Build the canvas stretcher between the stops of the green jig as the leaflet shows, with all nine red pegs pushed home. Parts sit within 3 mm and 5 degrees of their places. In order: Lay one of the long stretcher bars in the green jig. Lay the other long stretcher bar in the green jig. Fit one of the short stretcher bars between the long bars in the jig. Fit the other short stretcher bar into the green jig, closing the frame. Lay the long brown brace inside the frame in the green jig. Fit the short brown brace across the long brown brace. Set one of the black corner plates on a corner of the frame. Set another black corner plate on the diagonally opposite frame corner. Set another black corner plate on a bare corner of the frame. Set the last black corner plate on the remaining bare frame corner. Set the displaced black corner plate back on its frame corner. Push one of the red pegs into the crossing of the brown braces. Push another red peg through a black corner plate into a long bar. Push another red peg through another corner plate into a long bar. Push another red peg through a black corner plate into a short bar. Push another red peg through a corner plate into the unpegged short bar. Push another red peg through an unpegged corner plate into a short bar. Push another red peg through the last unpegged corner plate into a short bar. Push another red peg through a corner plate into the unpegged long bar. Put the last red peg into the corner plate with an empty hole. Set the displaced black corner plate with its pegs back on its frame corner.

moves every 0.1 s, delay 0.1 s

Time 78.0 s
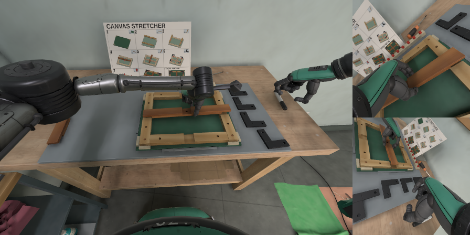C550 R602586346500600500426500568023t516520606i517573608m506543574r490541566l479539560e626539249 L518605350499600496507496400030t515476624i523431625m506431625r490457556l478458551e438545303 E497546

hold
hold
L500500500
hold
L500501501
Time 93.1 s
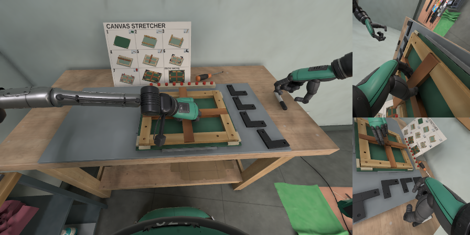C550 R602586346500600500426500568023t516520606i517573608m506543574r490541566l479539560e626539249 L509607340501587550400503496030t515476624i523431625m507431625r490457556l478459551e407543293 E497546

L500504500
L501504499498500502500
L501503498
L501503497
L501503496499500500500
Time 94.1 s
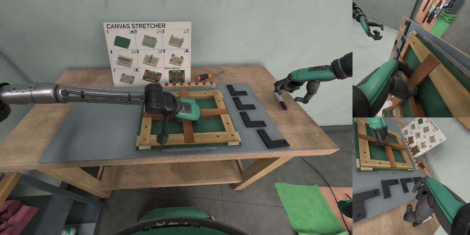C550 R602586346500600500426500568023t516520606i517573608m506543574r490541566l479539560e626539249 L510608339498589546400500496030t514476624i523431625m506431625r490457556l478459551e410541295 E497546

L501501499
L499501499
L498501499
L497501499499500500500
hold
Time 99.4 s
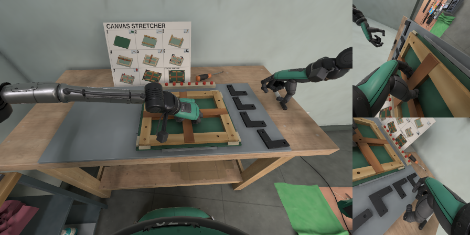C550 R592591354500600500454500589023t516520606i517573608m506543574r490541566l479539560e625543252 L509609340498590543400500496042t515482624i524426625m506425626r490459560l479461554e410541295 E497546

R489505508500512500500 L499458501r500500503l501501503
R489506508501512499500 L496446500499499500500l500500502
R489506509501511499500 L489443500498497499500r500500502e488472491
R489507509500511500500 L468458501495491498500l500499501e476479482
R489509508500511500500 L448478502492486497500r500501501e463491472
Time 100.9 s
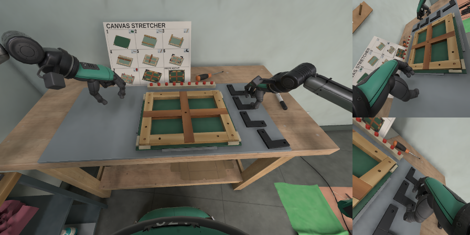C550 R581608363500600499494501600023t516520606i517573608m506543574r490541566l479539560e620556262 L437581340498600506426502433041t515482624i524426625m506425626r490460566l479461559e374533252 E497546

R500508500 L470516501496492499500
R501506501 L486519501498496499500
L496514500
hold
hold
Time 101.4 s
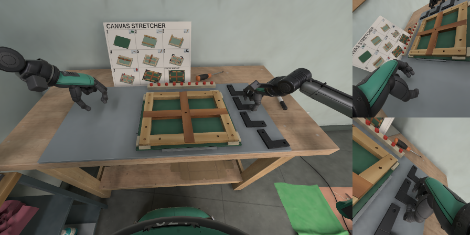C550 R582611363500600499494501600023t516520606i517573608m506543574r490541566l479539560e620557262 L426589340500600500433500426041t515482624i524426625m506425626r490460566l479461559e373535249 E497546

L500499500
hold
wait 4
L501500500
hold
hold
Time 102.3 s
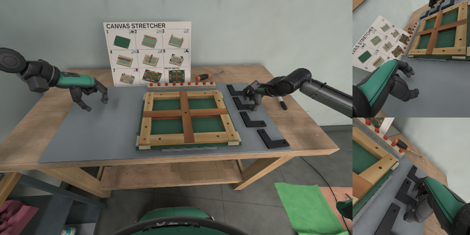C550 R581611363500600500494500600023t516520606i517573608m506543574r490541566l479539560e620557262 L426589340500600500433500426041t515482624i524426625m506425626r490460566l479461559e373535249 E497546

hold
R500506500501500500500
R501511500
R500513499
R500511500
R500507500
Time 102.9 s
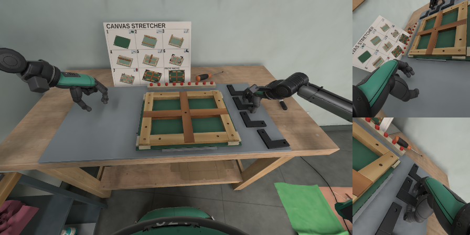C550 R582615363500600500494500600023t516520606i517573608m506543574r490541566l479539560e619558262 L426589340500600500433500426041t515482624i524426625m506425626r490460566l479461559e373535249 E497546

R500502500500501500500
hold
hold
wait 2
Rt500504501i500495500
hold
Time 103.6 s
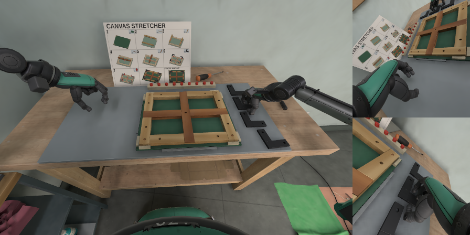C550 R582616363500600500495500600023t516520606i517573608m506543574r490541566l479539560e619559262 L426589340500600500433500426041t515482624i524426625m506425626r490460566l479461559e373535249 E497546

Rt501504500i501495500
Rt501503500i501495500
Ri501495500
Rt500502500i500495500
Rt500499499i500499499
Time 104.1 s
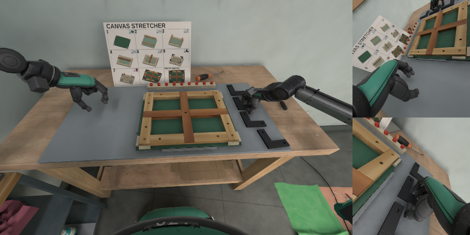C550 R582616363500600500495500600015t517525607i518566608m506543574r490541566l479539560e619559262 L426589340500600500433500426041t515482624i524426625m506425626r490460566l479461559e373535249 E497546

Rt500502498i500497498m500500498r500500499l500500498
Rt500506498i501494497m500500497r500500497l501500497
Rt500507498i501493497m500500497
R500497500t500507498i501492497m500500497r500500497l501501497
R500492500t501507497i502491496m500500497r500500497
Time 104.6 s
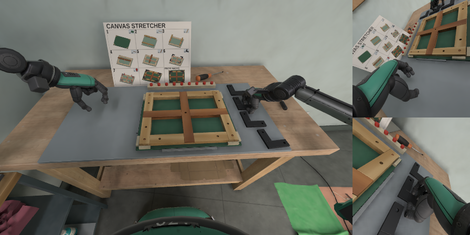C550 R582616363500600500495500600013t517526607i517565608m506543571r490540563l479539557e619558262 L426589340500600500433500426041t515482624i524426625m506425626r490460566l479461559e373535249 E497546

R499480498500498500500m500500497l500500498
R496467495500494500500t500507497m500500497r500500497l500500498
R491466489500486500500
R484476481500476500500m500500497r500501497l500501498
R479488475500468500500
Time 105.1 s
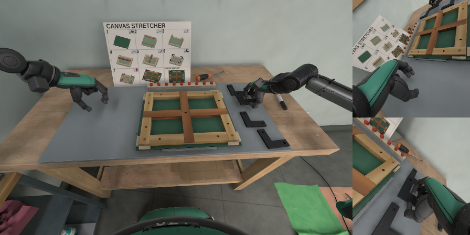C550 R579604360500600500480500598013t518527607i518565608m506544567r490540559l479540554e622552259 L426589340500600500433500426041t515482624i524426625m506425626r490460566l479461559e373535249 E497546

R477495473500466501500m501500497r500501498l500501498
R477499472500466501500
R478500472499465500500m500501498r499501498l500501498
R478500473499465500500
R477501473499465501500
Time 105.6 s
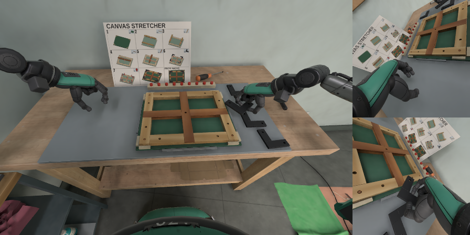C550 R567602346501600501427500568013t518527607i518565608m507544563r490542557l478541551e623550256 L426589340500600500433500426041t515482624i524426625m506425626r490460566l479461559e373535249 E497546

R477501472499465501500
R477500473500466501500e496507508
R479501475500468500500e495507510
R481504477499472500500
R485508482499478500500
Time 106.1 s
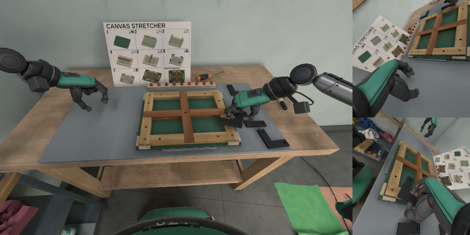C550 R555602332501600501401501514013t518527607i518565608m506545563r490542556l478542551e621554260 L426589341500600500433500426041t515482624i524426625m506425626r490460566l479461559e373535249 E497546

R490513488499485501500
R495513493499492500500
R498507497499497500500
hold
hold
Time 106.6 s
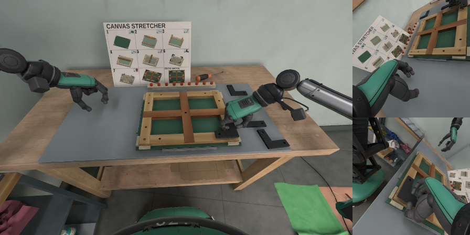C550 R552607327500600500400500494013t518527607i518565608m506545563r490542556l478542551e620557262 L426589340500600500433500426041t515482624i524426625m506425626r490460566l479461559e373535249 E497546

hold
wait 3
R500502501499501499500
R500505502498501498500
R500506502498501498500
R500506501
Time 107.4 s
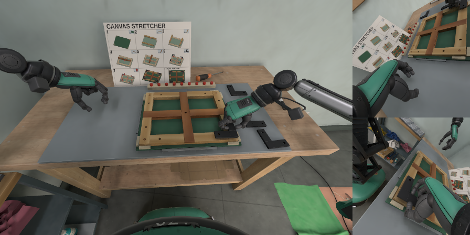C550 R552609328502600497400502496013t518527607i518565608m506545563r490542556l478542551e619558263 L426589341500600500433500426041t515482624i524426625m506425626r490460566l479461559e373535249 E497546

hold
hold
R500500500
R500500500
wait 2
Rt500504498i500495498
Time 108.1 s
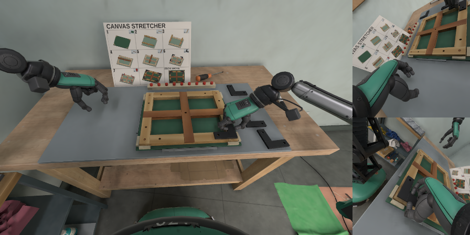C550 R552610328503600497400502496013t518527607i518565608m506545563r490542556l478542551e619558263 L426589341500600500433500426041t515482624i524426625m506425626r490460566l479461559e373535249 E497546

Rt499500500i500499500
Rt500499500i500501500
Rt500498500i500502500
Rt500497500i500503500
Rt500497500i500503500
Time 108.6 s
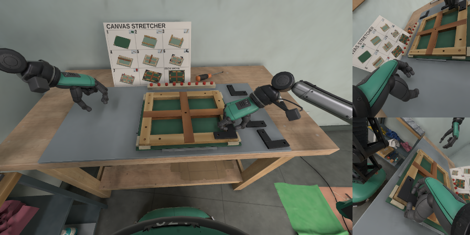C550 R552610328502600497400502496016t517525607i518567608m506545563r490542556l478542551e619558263 L426589341500600500433500426041t515482624i524426625m506425626r490460566l479461559e373535249 E497546

Rt499495500i499506500m500499504r500500503l500499503
Ri499505499m500499507r500499504
Rm500499508r500498508l501498506
Rt500500499m500500506
R500497500m500500504l500500503
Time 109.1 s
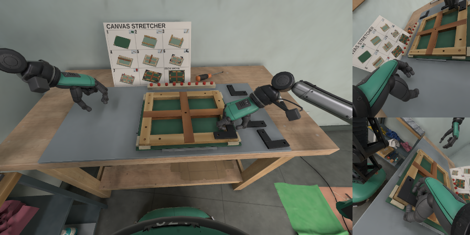C550 R552610328503600497400502496023t517520607i517573607m506543571r490540563l479539556e619558263 L426589341500600500433500426041t515482624i524426625m506425626r490460566l479461559e373535249 E497546

R500491500m500500503r500500502l500500502
R506485499r500500502l500500502
R516480496501499500500
R531482494501497500500
R544491491501496501500
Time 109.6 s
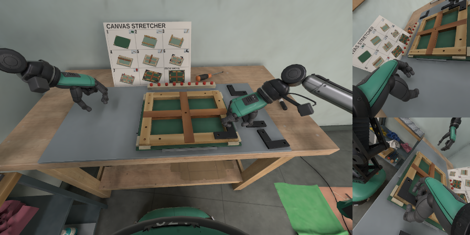C550 R558603326502600499400502494023t517520606i517573607m506543574r490540566l478539559e622553260 L427589341500600500433500426041t515482624i524426625m506425626r490460566l479461559e373535249 E497546

R552498490501496501500
R553500490501496501500
R547505491500496501500
R537514493500497501500
R523520495500498500500
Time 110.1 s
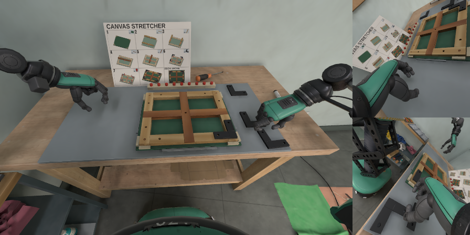C550 R582604322500600500401500487023t517520606i517573607m506543574r490540566l478539559e626543250 L426589341500600500433500426041t515482624i524426625m506425626r490460566l479461559e373535249 E497546

R511521497
R503516499
hold
R500501500
hold
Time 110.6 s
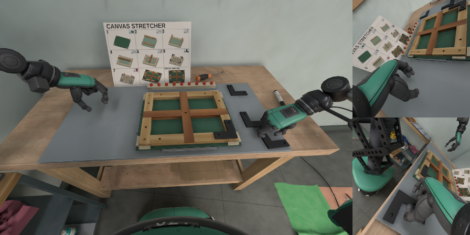C550 R586611321501600500401501486023t517520606i517573607m506543574r490540566l478539559e626543249 L426589341500600500433500426041t515482624i524426625m506425626r490460566l479461559e373535249 E497546

hold
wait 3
R500506500
R499512499
R499514499
R500511500
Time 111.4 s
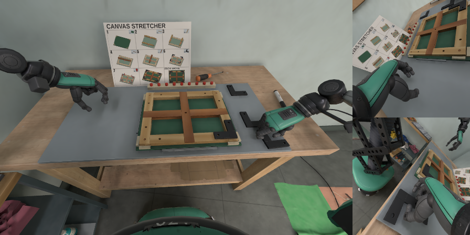C550 R586614321501600500401501486023t517520606i517573607m506543574r490540566l478539559e626544250 L426589341500600500433500426041t515482624i524426625m506425626r490460566l479461559e373535249 E497546

R500506500
R500502500
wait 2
Rt500503500i500497500
Rt500505500i500495500
hold
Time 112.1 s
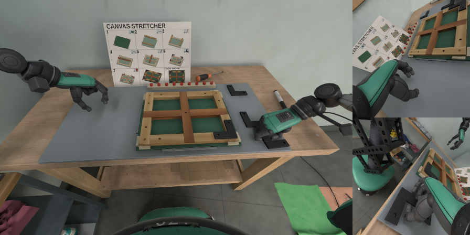C550 R586617321501600500401501486021t517522606i517572607m506543574r490540566l478539559e626546250 L426589341500600500433500426041t515482624i524426625m506425626r490460566l479461559e373535249 E497546

Rt500503500i500495500
Ri500495500
Rt500502500
Rt500501500i500501500
Rt500501499i500498499r500500499
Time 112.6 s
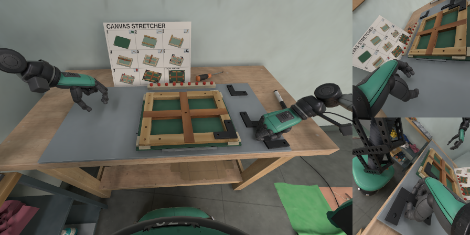C550 R586617321501600500401501486014t517526606i517567608m506543574r490540566l478539559e626546250 L426589341500600500433500426041t515482624i524426625m506425626r490460566l479461559e373535249 E497546

Rt501504499i501495498m500500497r500500497l501500498
Rt501506498i502492497
R500499500i501493497m500500497r500500497l501501497
R500494500t500507498i501491497m500500497r500500497
R499486500m500500497l501500498
R496473502500501501500m500500497r500500497l500500498
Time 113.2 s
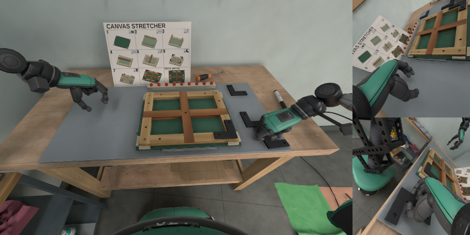C550 R586616321501600500401501486013t517527607i517565607m506543570r490540562l479540556e626545250 L426589341500600500433500426041t515482624i524426625m506425626r490460566l479461559e373535249 E497546

R489464505500504500500t500508496m500500497l500500498
R471470514500512500500
R453483523500520500500m500500497r500501497l500501498
R444494529500524500500
R442498530500524500500e490523524
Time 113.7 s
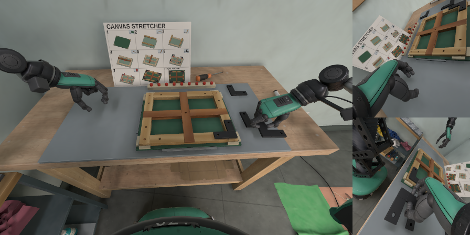C550 R572602328501600500400501507013t517527607i517565608m506543565r490540558l478541553e624548254 L426589341500600500433500426041t515482624i524426625m506425626r490460566l479461559e373535249 E497546

R441500529500524501500m500501498r500501499l500501498
R442499529501525501500
R442499529501525500500
R441499529501525500500m500501499r500501499
R441500530501525500500
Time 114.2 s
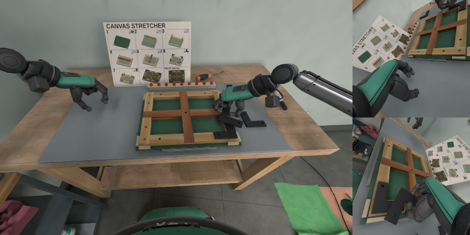C550 R541602344500600499413501550013t517527607i517565608m506544563r490541557l478542551e614561271 L426588341500600500433500426041t515482624i524426625m506425626r490460566l479461559e373535249 E497546

R441500530501525500500
R441500529502525500500
R441500529502525500500
R442500529501525500500
R442500530501525499500
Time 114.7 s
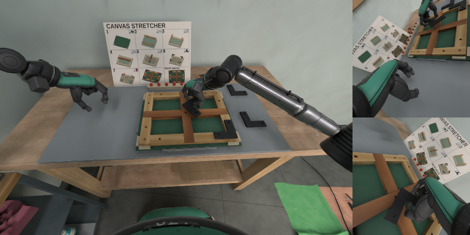C550 R510602359499600500444500583014t517527607i517565608m506545562r490542556l478542551e588570292 L426589340500600500433500426041t515482624i524426625m506425626r490460566l479461559e373535249 E497546

R442500530501525499500
R442500528501524499500e430493524
R448502525501522499500e433489517
R456505522501519499500e440488509
R470511515501513500500
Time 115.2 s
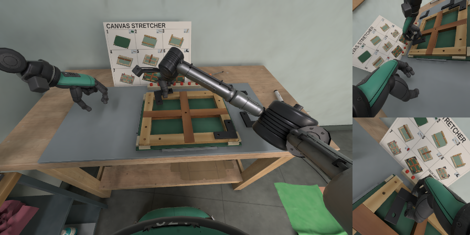C550 R484602373500600499480501598014t517527607i517565608m506545562r490542556l478542551e559568302 L427589340500600500433500426041t515482624i524426625m506425626r490460566l479461559e373535249 E497546

R484515508501507500500
R494512503501503500500
R499505501
hold
hold
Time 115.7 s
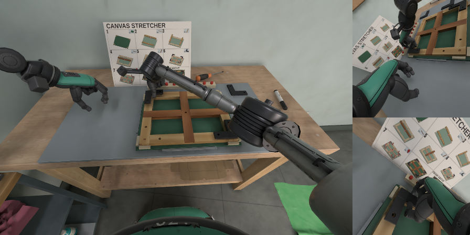C550 R475607378500600500493500600014t517527607i517565608m506545562r490542556l478542551e546566302 L426588340500600500433500426041t515482624i524426625m506425626r490460566l479461559e373535249 E497546

hold
hold
hold
R501502501500500502500
R502505502499500505500
R502507502
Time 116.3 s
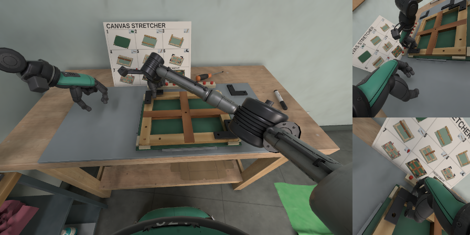C550 R475608378497600500493500600014t517527607i517565608m506545562r490542556l478542551e547567302 L427588340500600500433500426041t515482624i524426625m506425626r490460566l479461559e373535249 E497546

R501506501500500502500
R500504500500500501500
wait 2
Rt500504498i501495498
Rt499500500i500499500
Rt500499500i500501500
Rt500498500i500502500
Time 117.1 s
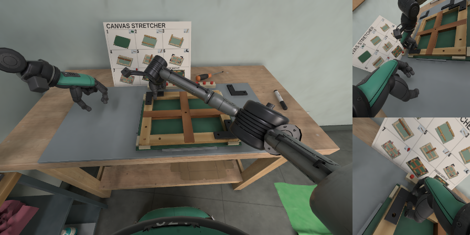C550 R475610378495600500493500600015t517526607i517566609m506545562r490542556l478542551e548568302 L426588340500600500433500426041t515482624i524426625m506425626r490460566l479461559e373535249 E497546

Rt500497500i500503500
Rt500496500i500503500
Rt499494500i499507500m500499504r500500503l500498503
Rt499496499i499505499m500498507r500499504
Rm500499508r500498508l501498506
Rm500500507
